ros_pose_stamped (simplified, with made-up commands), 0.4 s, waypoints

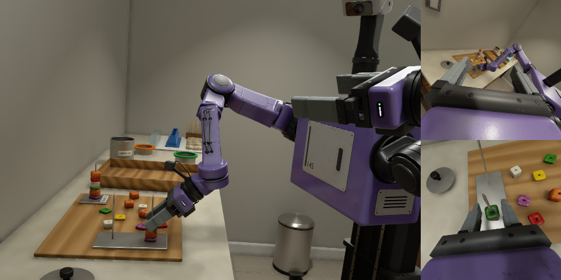R 559 -109 74, 73 -15 -67, -19 -98 1, 45. L 401 359 459, 34 -94 -9, -88 -35 33, 94. Base. Camera 711 815 481, -30 -94 -19, -95 29 8
right_pose: {position: {x: 0.5592, y: -0.1085, z: 0.0740}, orientation: {x: 0.910, y: -0.086, z: 0.404, w: 0.042}}
right_gripper: {position: 0.0446}
left_pose: {position: {x: 0.4007, y: 0.3592, z: 0.4591}, orientation: {x: 0.667, y: -0.317, z: 0.478, w: 0.476}}
left_gripper: {position: 0.0940}
base: {forward: 0.0000, left: 0.0000, turn_left: 0.000}

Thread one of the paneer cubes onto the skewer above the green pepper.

right_pose: {position: {x: 0.5283, y: -0.1115, z: 0.0812}, orientation: {x: 0.910, y: -0.086, z: 0.404, w: 0.042}}
left_pose: {position: {x: 0.4006, y: 0.3590, z: 0.4592}, orientation: {x: 0.667, y: -0.317, z: 0.478, w: 0.476}}
